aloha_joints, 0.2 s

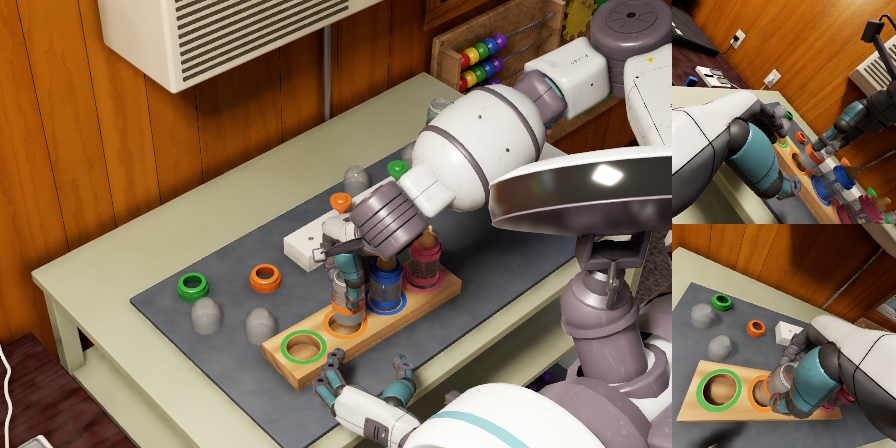R joints 131 41 -112 128 52 -88 116, 638 -113 127, 0 0 -100, 91 -41 0, 46, tips 21 23 153, 30 89 154, 5 90 154. L joints 49 34 -75 136 -50 -81 155, 517 -50 93, 70 -68 -23, -70 -72 1, 69, tips 21 -13 153, 29 -102 155, 6 -102 155. Torso joints 388. Base. Camera -217 691 1269, 56 -51 -66, -67 -74 1
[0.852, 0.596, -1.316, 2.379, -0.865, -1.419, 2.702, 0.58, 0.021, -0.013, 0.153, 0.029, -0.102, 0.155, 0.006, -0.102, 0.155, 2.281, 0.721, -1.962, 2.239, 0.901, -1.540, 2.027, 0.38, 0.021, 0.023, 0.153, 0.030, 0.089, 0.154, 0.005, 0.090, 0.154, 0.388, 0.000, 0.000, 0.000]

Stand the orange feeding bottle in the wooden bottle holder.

[0.852, 0.596, -1.316, 2.378, -0.866, -1.418, 2.703, 0.58, 0.022, -0.013, 0.153, 0.029, -0.102, 0.155, 0.006, -0.103, 0.155, 2.279, 0.726, -1.964, 2.242, 0.891, -1.535, 2.029, 0.26, 0.022, 0.029, 0.152, 0.030, 0.086, 0.154, 0.006, 0.087, 0.154, 0.388, 0.000, 0.000, 0.000]
